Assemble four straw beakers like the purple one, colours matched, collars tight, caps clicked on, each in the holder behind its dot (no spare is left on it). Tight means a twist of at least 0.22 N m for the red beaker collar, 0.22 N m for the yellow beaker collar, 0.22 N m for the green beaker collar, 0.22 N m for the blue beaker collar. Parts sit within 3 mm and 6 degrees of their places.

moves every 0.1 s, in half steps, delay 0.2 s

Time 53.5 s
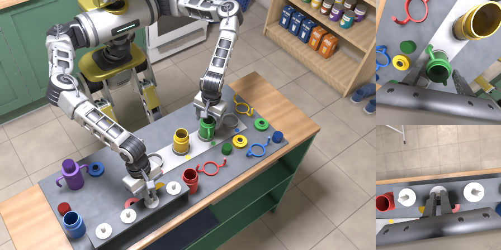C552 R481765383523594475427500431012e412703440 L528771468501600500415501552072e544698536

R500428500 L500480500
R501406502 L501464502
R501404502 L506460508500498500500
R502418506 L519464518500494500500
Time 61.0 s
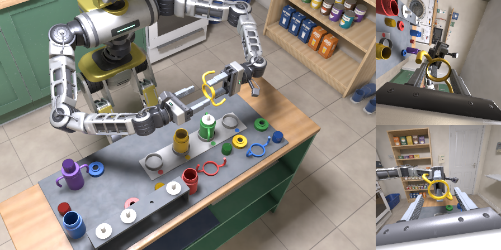C552 R519720457581500559558483420076e408739443 L523720460419500441498400503057e558716564

R520502515
R511502507
R504500502499500498460
R500500500499500498460
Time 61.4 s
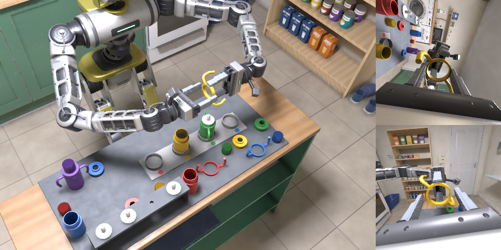C552 R524720461581500559558483420076e412739444 L523720460419500441498400503057e558716564

R500500500500500500460
R500500500500500500490
R500500500500500500490
R500500500500500500490
hold
hold
L500500500500500500519
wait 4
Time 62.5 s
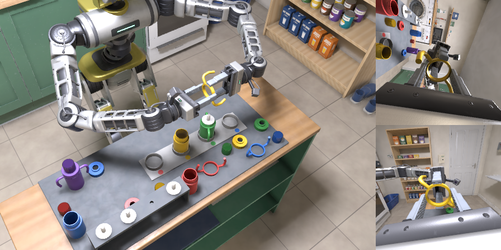C552 R525720462581500559558482420059e413739444 L523720460419500441498400503057e558716564

hold
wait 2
R499500498 L501500502
R492500496 L511500507
R484500490 L521500514
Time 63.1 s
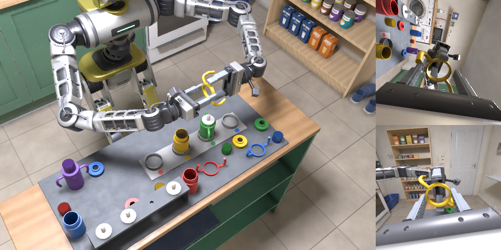C552 R525720462581500559558482420059e413739444 L523720460419500441498400503076e558716564

R472502481500500503500 L537502524503500500500
R467508478495500507500 L550506534507500499500
R471522482484498518500 L553516532523498497500
R477540490471498531500e480444480 L551530523543496494500
